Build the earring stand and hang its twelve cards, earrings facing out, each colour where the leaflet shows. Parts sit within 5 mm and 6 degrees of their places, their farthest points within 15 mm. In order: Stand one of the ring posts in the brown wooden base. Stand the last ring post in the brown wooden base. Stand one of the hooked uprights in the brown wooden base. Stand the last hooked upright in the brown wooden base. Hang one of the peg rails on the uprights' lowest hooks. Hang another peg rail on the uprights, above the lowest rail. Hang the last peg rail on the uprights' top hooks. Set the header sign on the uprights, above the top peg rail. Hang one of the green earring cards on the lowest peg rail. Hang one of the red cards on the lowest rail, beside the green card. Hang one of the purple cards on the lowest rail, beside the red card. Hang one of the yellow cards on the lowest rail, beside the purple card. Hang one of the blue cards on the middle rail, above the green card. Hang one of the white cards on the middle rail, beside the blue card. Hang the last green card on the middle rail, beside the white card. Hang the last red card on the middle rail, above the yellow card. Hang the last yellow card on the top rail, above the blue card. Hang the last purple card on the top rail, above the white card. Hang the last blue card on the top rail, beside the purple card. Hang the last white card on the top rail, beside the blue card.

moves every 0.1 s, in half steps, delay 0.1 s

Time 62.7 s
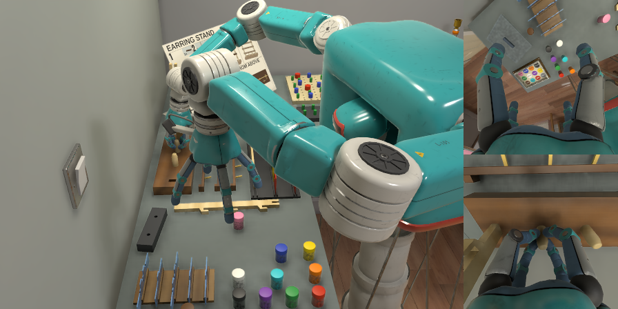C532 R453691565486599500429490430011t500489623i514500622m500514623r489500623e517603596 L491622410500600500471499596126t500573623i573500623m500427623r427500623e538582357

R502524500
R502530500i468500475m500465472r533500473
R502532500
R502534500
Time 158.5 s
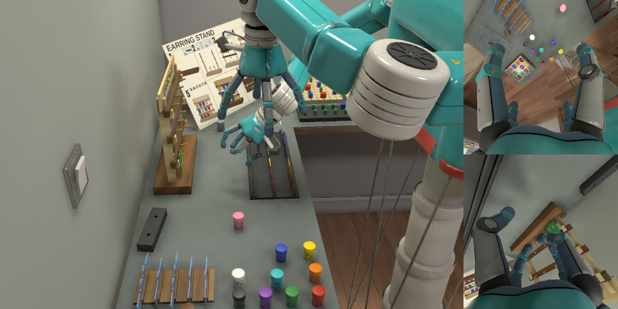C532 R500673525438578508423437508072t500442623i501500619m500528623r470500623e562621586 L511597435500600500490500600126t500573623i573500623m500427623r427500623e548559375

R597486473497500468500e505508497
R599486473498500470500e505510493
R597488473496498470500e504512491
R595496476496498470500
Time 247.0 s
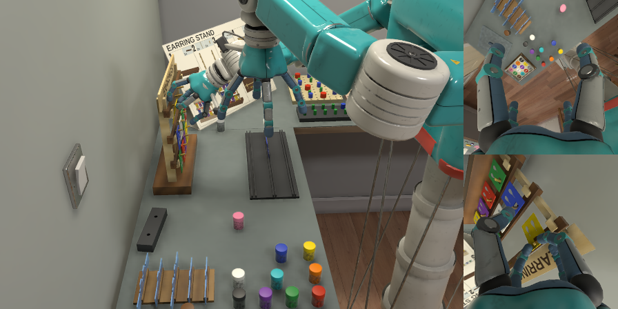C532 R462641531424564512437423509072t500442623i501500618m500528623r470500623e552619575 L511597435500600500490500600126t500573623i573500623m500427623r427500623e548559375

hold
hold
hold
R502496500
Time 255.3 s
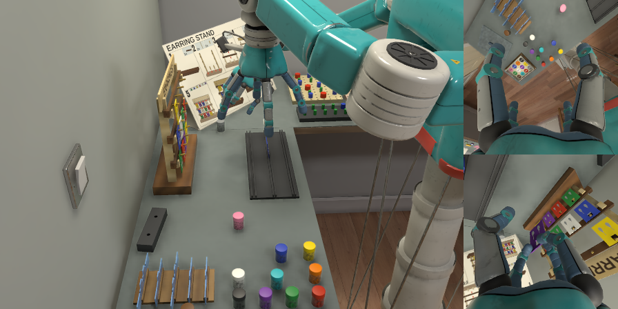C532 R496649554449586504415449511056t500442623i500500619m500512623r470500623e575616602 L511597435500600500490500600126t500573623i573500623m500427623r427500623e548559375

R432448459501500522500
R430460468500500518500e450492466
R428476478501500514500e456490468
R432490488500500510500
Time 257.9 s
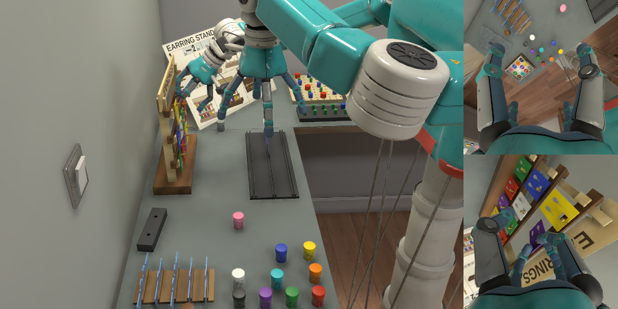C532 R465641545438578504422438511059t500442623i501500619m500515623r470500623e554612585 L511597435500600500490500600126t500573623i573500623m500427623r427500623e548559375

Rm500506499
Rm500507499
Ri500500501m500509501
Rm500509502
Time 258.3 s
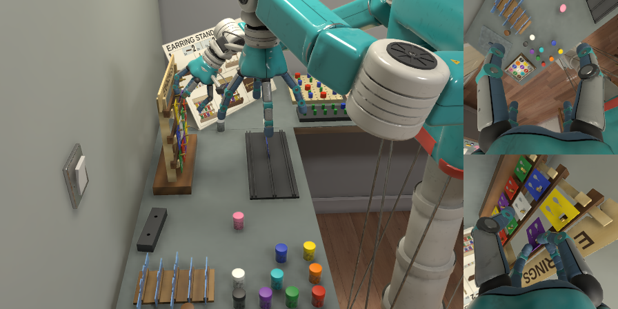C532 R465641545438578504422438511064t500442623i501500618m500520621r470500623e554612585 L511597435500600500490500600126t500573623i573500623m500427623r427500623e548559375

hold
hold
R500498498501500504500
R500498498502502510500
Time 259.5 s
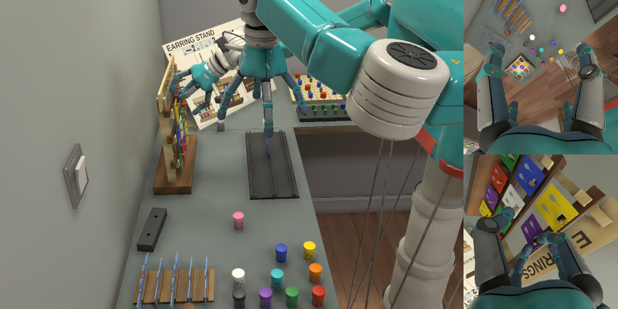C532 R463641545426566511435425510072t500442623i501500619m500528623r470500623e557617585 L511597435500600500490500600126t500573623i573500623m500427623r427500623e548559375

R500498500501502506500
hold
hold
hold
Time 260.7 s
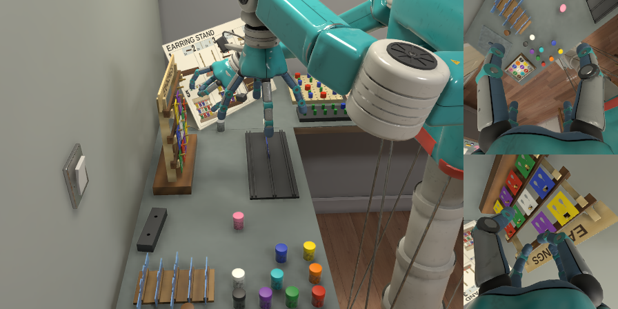C532 R482639546426566512434425509072t500442623i501500619m500528623r470500623e566618593 L511597435500600501490499600126t500573623i573500623m500427623r427500623e548559375

R594546527495496468500
R590554530497496466500
R588556530496496464500
R588556528496498462500
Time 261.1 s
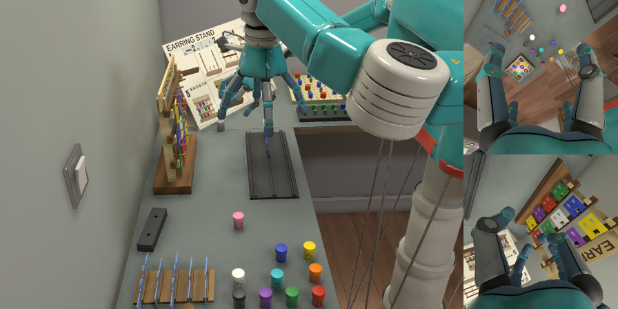C532 R502651552444583507418444509072t500442623i501500619m500528623r470500623e577618601 L511597435500600501490499600126t500573623i573500623m500427623r427500623e548559375

R586556529496498464500
R584556531496496464500
R580560528495496466500
R570564524496498472500e539494518
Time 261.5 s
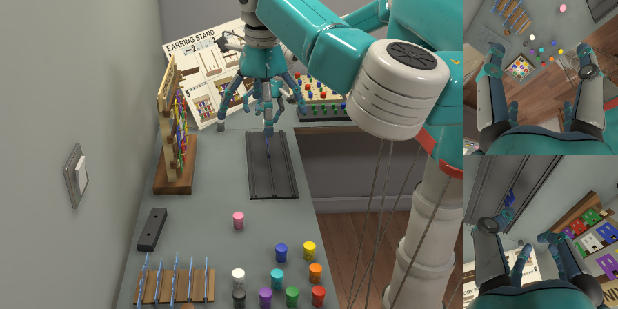C532 R518662557465594504407465509072t500442623i501500619m500528623r470500623e585617606 L511597435500600501490499600126t500573623i573500623m500427623r427500623e548559375

R553570517497498478500
R535572511499498486500
R518562506500500492500
R507548503
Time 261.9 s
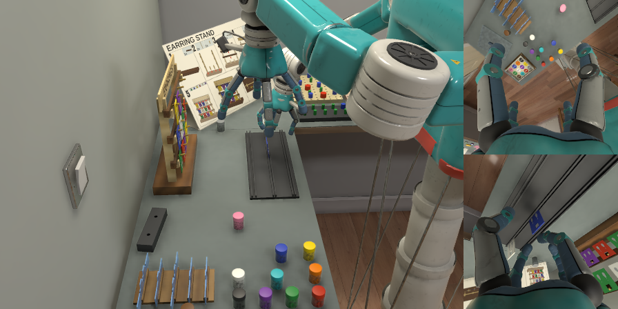C532 R529677560479598502403479508072t500442623i501500619m500528623r470500623e592618608 L511597435500600501490499600126t500573623i573500623m500427623r427500623e548559375

R502526500500500500500
hold
hold
hold
hold
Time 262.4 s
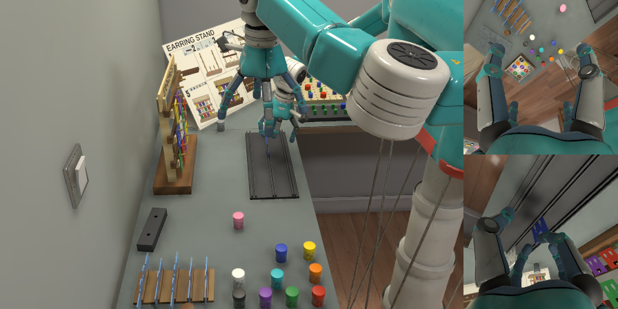C532 R529683560479598502403479508072t500442623i501500619m500528623r470500623e593621606 L511597435500600500490499600126t500573623i573500623m500427623r427500623e548559375

R496504501501500494500
R492510500499500488500
R490514500499500484500
R490516500501500484500
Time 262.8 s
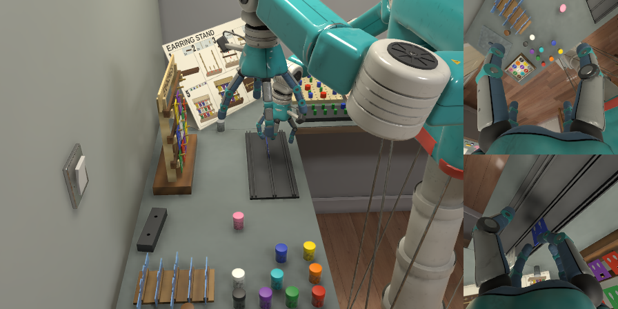C532 R528685561487599502401487508072t500442623i501500619m500528623r470500623e590622605 L511597435500600500490499600126t500573623i573500623m500427623r427500623e548559375

R494518499499500488500
R500518498
R502510500
R502502500501500504500
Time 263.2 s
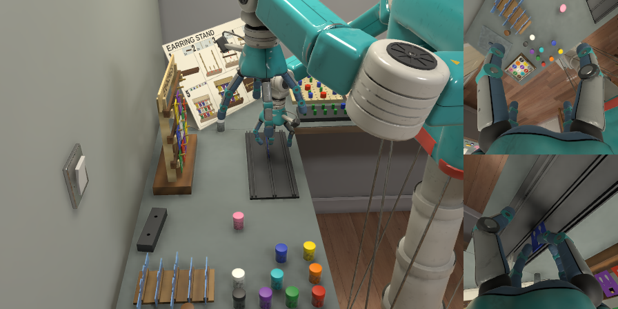C532 R527689560493600502401492508072t500442623i501500619m500528623r470500623e587623603 L511597435500600500490499600126t500573623i573500623m500427623r427500623e548559375

R502500500500500508500
R504500499500500508500
hold
hold
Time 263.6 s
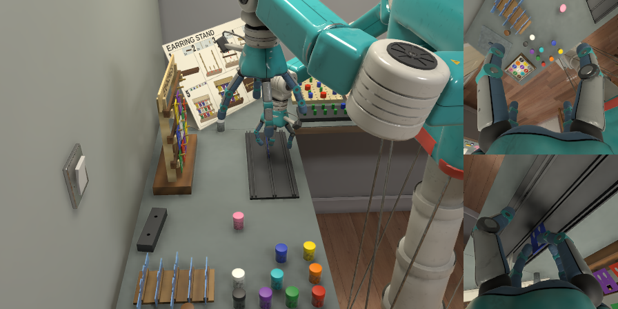C532 R527689560488599502401488508072t500442623i501500619m500528623r470500623e589624603 L511597435500600500490500600126t500573623i573500623m500427623r427500623e548559375

hold
Rm500494501
hold
Rm500494501
Rm500493500
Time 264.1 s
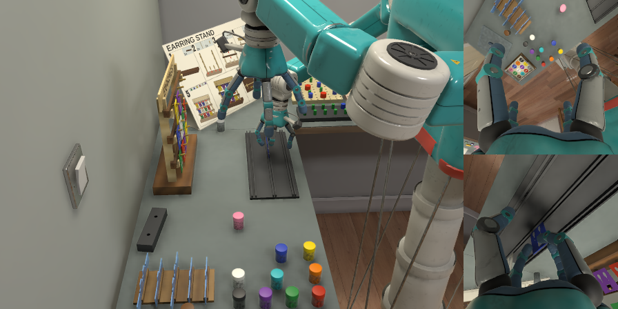C532 R527689560488599502401488508068t500442623i501500619m500524624r470500623e589624603 L511597435500600500490500600126t500573623i573500623m500427623r427500623e548559375

Rm500492500
Rm500491499
Rm500492499
hold
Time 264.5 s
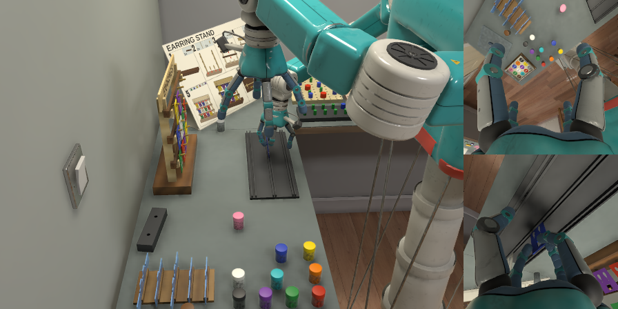C532 R527689560488599502401488508060t500442623i501500619m500516624r470500623e589624603 L511597435500600500490500600126t500573623i573500623m500427623r427500623e548559375

Rm500497499
Rm500497499
Ri499500500m500496498
Ri499500499m500495497
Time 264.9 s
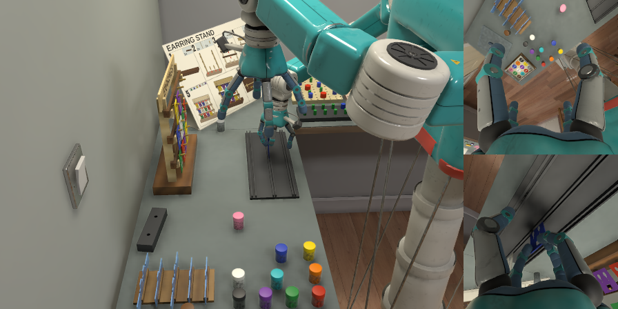C532 R527689560488599502401488508057t500442623i501500619m500513624r470500623e589624603 L511597435500600500490500600126t500573623i573500623m500427623r427500623e548559375

R502494500m500494496
R502478502i499500499m500493496
R500458502
R494434499501500504500i501500501
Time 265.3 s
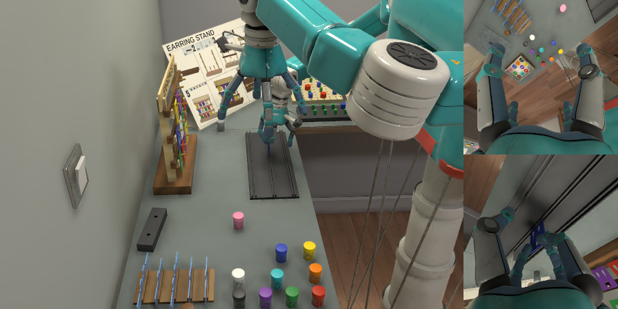C532 R527686560488599502401488508056t500442623i500500618m500512623r470500623e589623604 L511597435500600500490500600126t500573623i573500623m500427623r427500623e548559375

R482416500500500508500
R459414499499502516500
R438422499501502524500
R428428497500502531500
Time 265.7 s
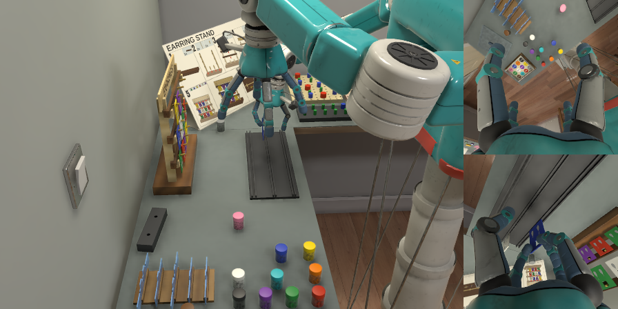C532 R518668560477597502403476509056t500442623i500500618m500512623r470500623e585617606 L511597435500600500490500600126t500573623i573500623m500427623r427500623e548559375

R426426497501502533500
R425426495500502531500
R426428497500502531500
R426430497500502531500
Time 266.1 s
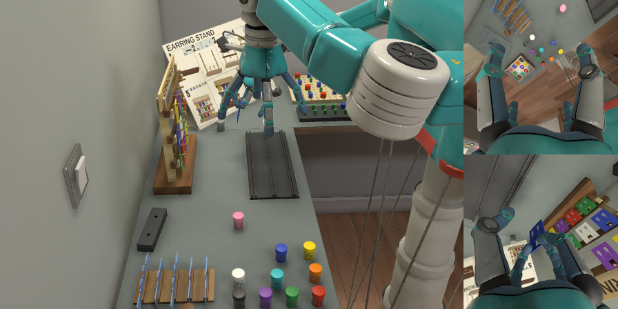C532 R503655559458591503410458510056t500442623i500500618m500512623r470500623e580615605 L511597435500600500490500600126t500573623i573500623m500427623r427500623e548559375

R426430497500502531500
R424438498500500529500
R422450498499500525500
R422470500499502516500
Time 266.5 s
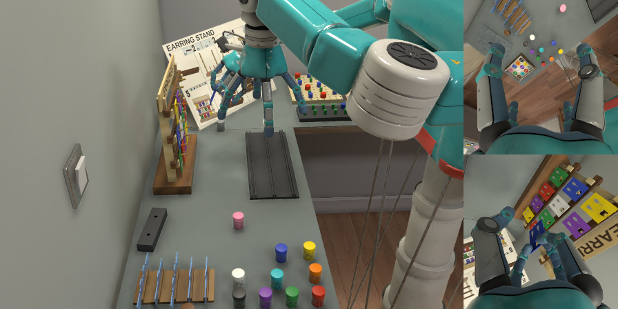C532 R484640559438578503422438511056t500442623i500500618m500512623r470500623e572613601 L511597435500600500490500600126t500573623i573500623m500427623r427500623e548559375

R426486499500502510500
R439498501
R455502501
R478502501
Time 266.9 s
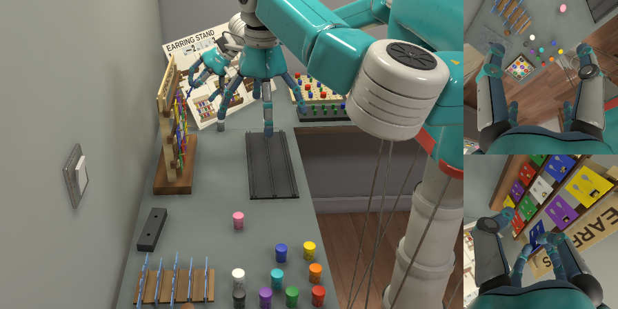C532 R470640559435576504425435512056t500442623i500500618m500512623r470500623e564613596 L511597435500600501490499600126t500573623i573500623m500427623r427500623e548559375

hold
hold
hold
hold
R496498501504500501500
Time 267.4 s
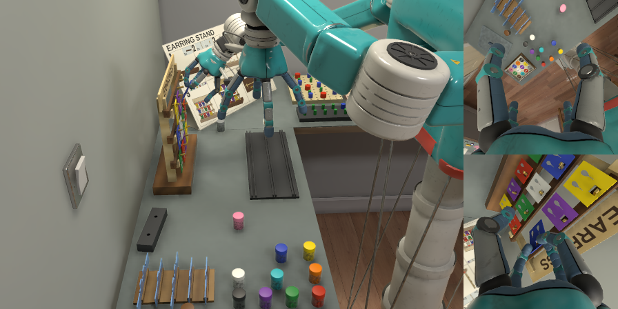C532 R469640559435576504425435512056t500442623i500500618m500512623r470500623e563613595 L511597435500600500490499600126t500573623i573500623m500427623r427500623e548559375

R490498500506500501500
R487500499504500501500
R485500499
R486500501
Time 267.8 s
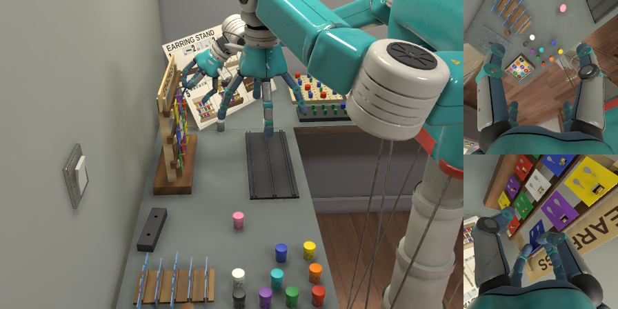C532 R467640559434575506425434510056t500442623i500500618m500512623r470500623e562613594 L511597435500600501490499600126t500573623i573500623m500427623r427500623e548559375

R488500501e491492496
R494498499
R498496500
hold
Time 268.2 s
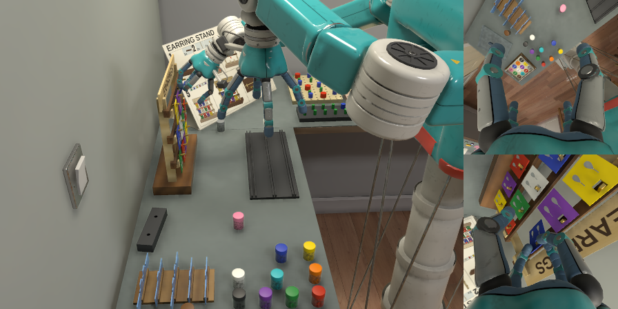C532 R464641559434575506425434510056t500442623i500500618m500512623r470500623e560612593 L511597435500600501490499600126t500573623i573500623m500427623r427500623e548559375

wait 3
Rm500506500
Ri502500501
Ri502500502m500506500
Ri501500501m500506499
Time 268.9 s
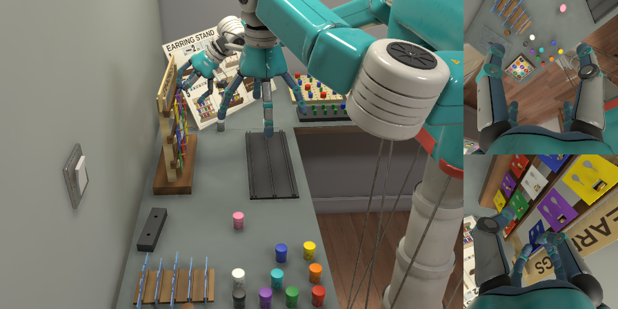C532 R464641559434575506425434510059t500442623i501500618m500515622r470500623e560612593 L511597435500600500490500600126t500573623i573500623m500427623r427500623e548559375

Rm500507499
Ri499500499m500508500
Rm500509501
hold
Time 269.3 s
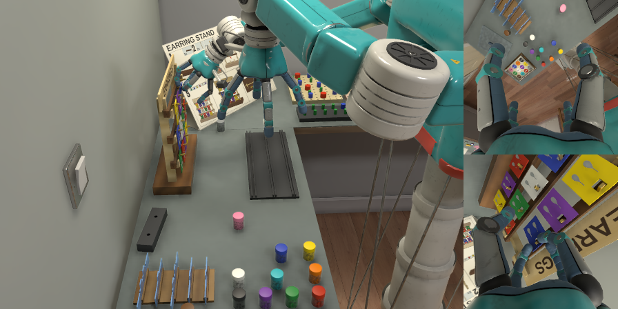C532 R464641559434575506425434510066t500442623i502500620m500522622r470500623e560612593 L511597435500600500490500600126t500573623i573500623m500427623r427500623e548559375

Rm500504501
hold
hold
R500498500501502504500
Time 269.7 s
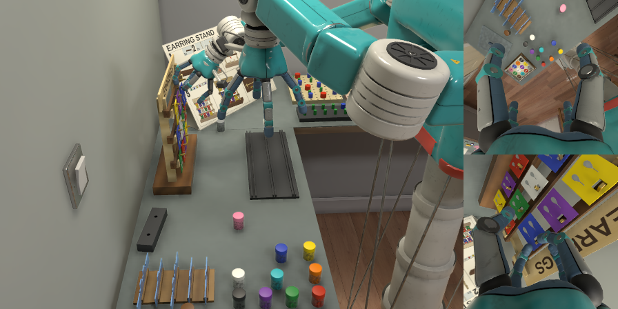C532 R464641559434575506425434510072t500442623i501500619m500528623r470500623e560612593 L511597435500600500490500600126t500573623i573500623m500427623r427500623e548559375

R500498500502504510500
R500500498502504512500
R498500498502504512500
R498500500502504512500
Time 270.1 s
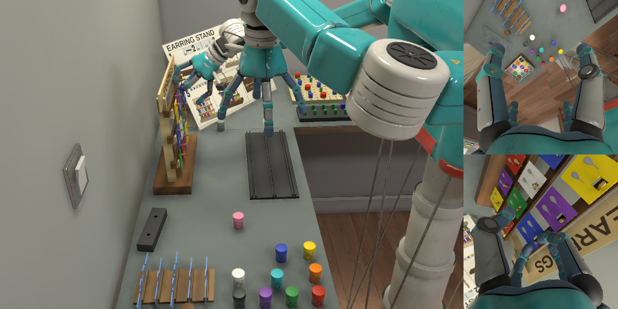C532 R464641559430571509429430510072t500442623i501500619m500528623r470500623e561613592 L511597435500600500490500600126t500573623i573500623m500427623r427500623e548559375

R498498498503504514500
R498498498502504512500
R500498498502502510500
hold
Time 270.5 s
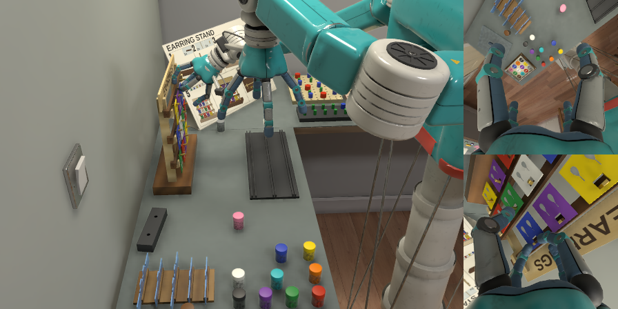C532 R463641559425565512436424511072t500442623i501500619m500528623r470500623e562616592 L511597435500600500490500600126t500573623i573500623m500427623r427500623e548559375

R502498500
hold
hold
R520494500500502500500
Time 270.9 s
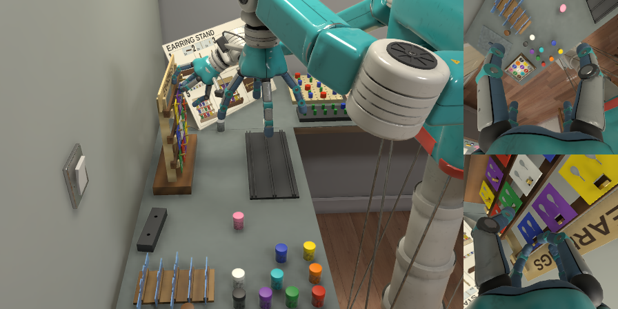C532 R462641559423563513438422510072t500442623i501500619m500528623r470500623e563617591 L511597435500600500490500600126t500573623i573500623m500427623r427500623e548559375

R543490499
R568482502
R585480504500500498500
R592496517500500490500
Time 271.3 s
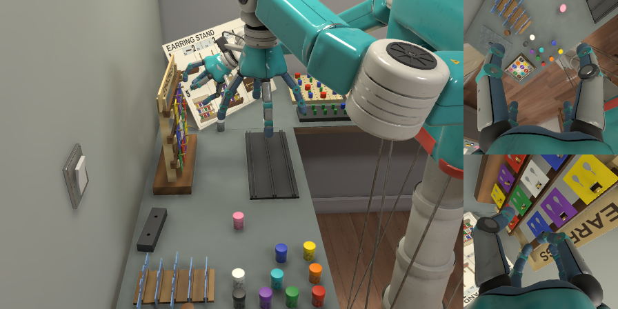C532 R473639559423563514438422511072t500442623i501500619m500528623r470500623e567617595 L511597435500600501490499600126t500573623i573500623m500427623r427500623e548559375

R591518532498498480500e556482552
R585536543496496472500
R578544549496496470500
R576548551498496470500
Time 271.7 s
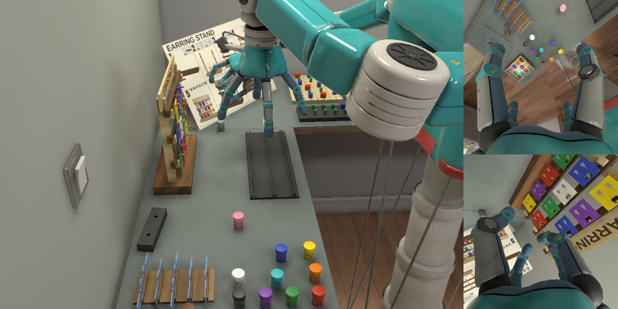C532 R491644566434574511427433511072t500442623i501500619m500528623r470500623e579614605 L511597435500600501490500600126t500573623i573500623m500427623r427500623e548559375

R576548551497496468500
R574548552495496468500
R574548552495496468500
R574548552495496468500
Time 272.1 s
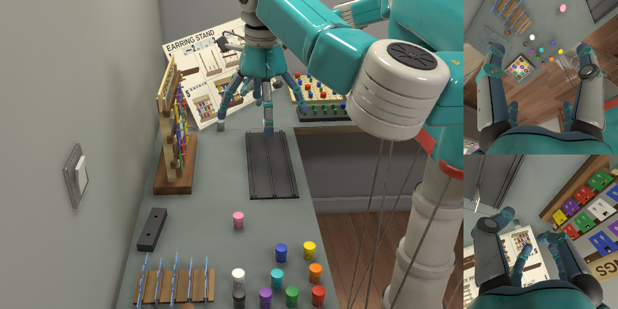C532 R508655577452588507413452510072t500442623i501500619m500528623r470500623e591608614 L511597435500600501490499600126t500573623i573500623m500427623r427500623e548559375

R574548550496498470500
R567552547498498472500
R558560541499496476500
R541566530498498482500
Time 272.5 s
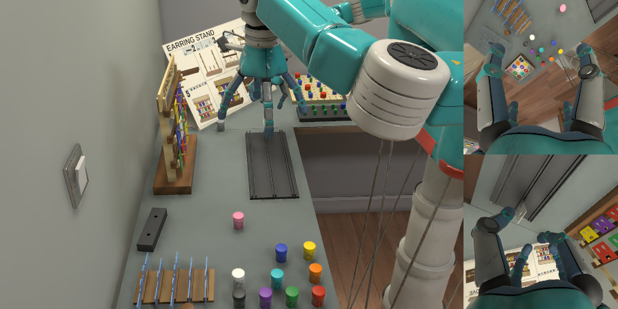C532 R523667588472596504405472509072t500442623i501500619m500528623r470500623e600602618 L511597435500600501490499600126t500573623i573500623m500427623r427500623e548559375

R527568519498500490500
R514558509499500494500
R507544503
R500522500
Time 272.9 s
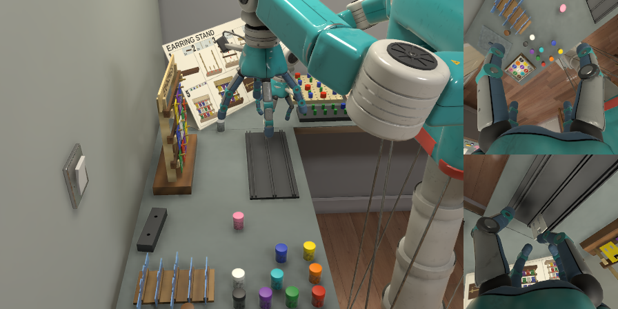C532 R529681591480598502403479509072t500442623i501500619m500528623r470500623e603607616 L511597435500600501490499600126t500573623i573500623m500427623r427500623e548559375

R500506498
hold
hold
R498504500501500494500
R494510501501498487500
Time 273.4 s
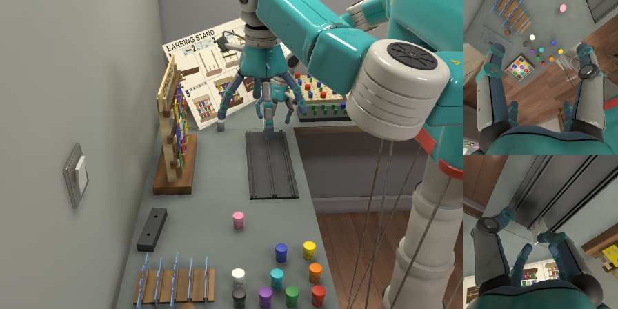C532 R529683591479598502403479509072t500442623i501500619m500528623r470500623e603608616 L511597435500600500490499600126t500573623i573500623m500427623r427500623e548559375

R492512502501498484500
R492512500499500484500
R494516499499500488500
R498518500
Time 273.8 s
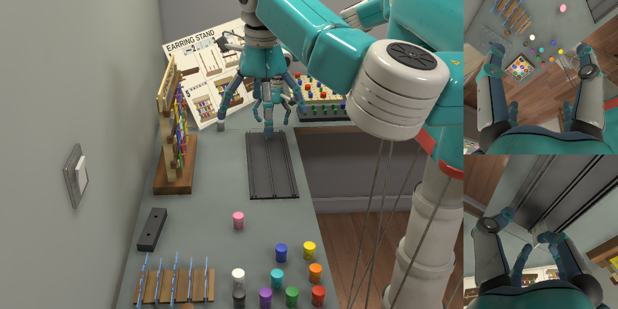C532 R527686591490599502401490508072t500442623i501500619m500528623r470500623e597610614 L511597435500600501490499600126t500573623i573500623m500427623r427500623e548559375

R502512502500500502500
R504504501499500506500
R504498499499500506500
R502498500501500506500
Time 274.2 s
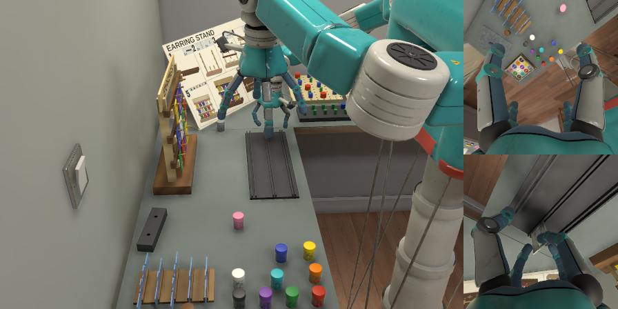C532 R527689591491600502401490508072t500442623i501500619m500528623r470500623e597612613 L511597435500600500490500600126t500573623i573500623m500427623r427500623e548559375

R502498500501500504500
hold
hold
hold
